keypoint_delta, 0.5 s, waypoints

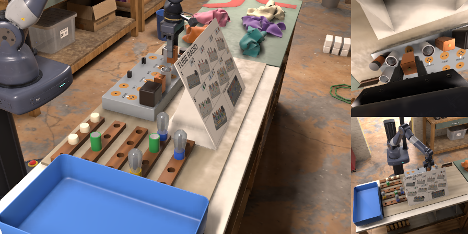R 11 583 1268, 0 100 0, -36 0 -93, 31. Base. Camera 750, 2 57 82, 100 -4 0

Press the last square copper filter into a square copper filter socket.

R502538499489500474511500530 B500501499
